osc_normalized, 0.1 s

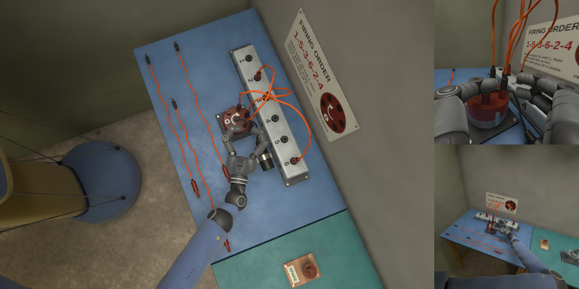R 864 -306 126, 62 79 0, 78 -62 6, 32, tips 0 -28 159, 15 27 160, -15 27 160. Base. Camera 651 -466 1121, 9 15 -98, 88 -48 0

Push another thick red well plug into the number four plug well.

[-0.055, -0.070, 0.038, -0.012, 0.007, 0.006, 0.57, 0.000, 0.000, 0.000, 0.000, 0.000, 0.000, 0.000, 0.000, 0.000, 0.000, 0.000, 0.000]
